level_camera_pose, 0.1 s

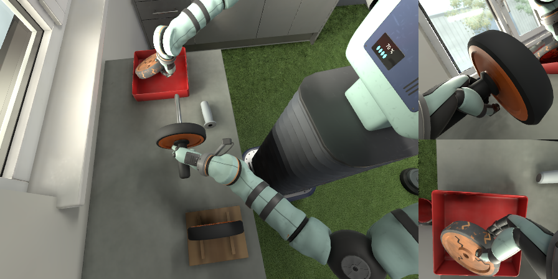R -198 589 566, -68 50 54, 39 86 -31, 27, tips 13 19 104, 17 58 105, 4 59 105. L -102 589 203, -40 82 40, 89 46 -5, 0, tips 16 -29 105, 17 -35 76, 4 -25 65. Base. Camera 1521, -1 92 38, 100 1 0
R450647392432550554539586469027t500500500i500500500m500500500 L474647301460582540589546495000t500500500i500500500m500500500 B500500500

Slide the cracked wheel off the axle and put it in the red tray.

R453653390432550554539586469012t501520494i499486496m500491497 L475647301460582540589546495000t500497500i500501499m501498491
